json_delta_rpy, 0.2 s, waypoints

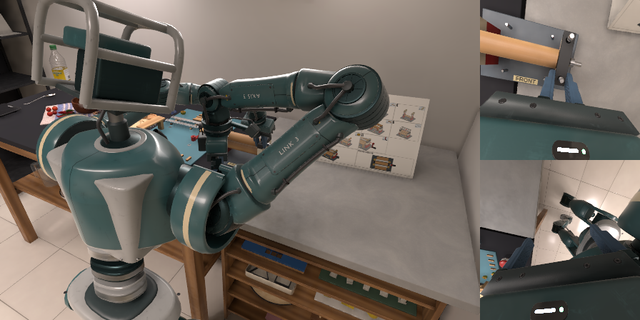R 199 -120 1133, 0 -1 -100, -84 -54 1, 110. L 593 -39 1015, 36 2 -93, 5 -100 0, 19. Base. Camera -325 -495 1573, 73 44 -52, 51 -86 0

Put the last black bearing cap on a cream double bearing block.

{"left": {"position": {"x": -0.1, "y": -0.2, "z": -1.9}, "grip": 0.00}}
